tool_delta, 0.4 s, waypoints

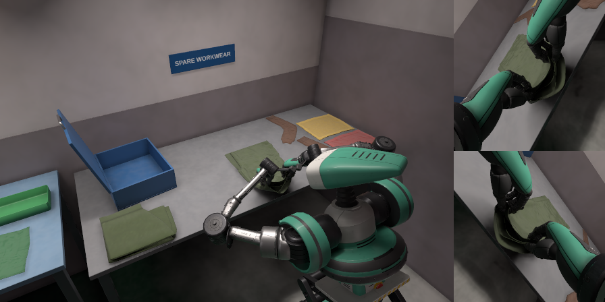R 270 927 1147, 1 100 4, -74 -2 67, 0, tips 16 55 122, 21 70 126, 4 67 125, -12 62 122, -27 65 109. L 156 926 1099, -4 100 3, -4 3 -100, 0, tips 17 -56 122, 21 -70 125, 4 -62 125, -12 -60 122, -27 -62 109. Base. Camera 1003, -2 55 84, 100 4 0

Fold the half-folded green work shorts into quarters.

R512468469502501497500t503524486i500482495m500492497r500500500l500501500 L516529470499500505500t503478487i499517495m501508496r500500500l500499500 B500500500
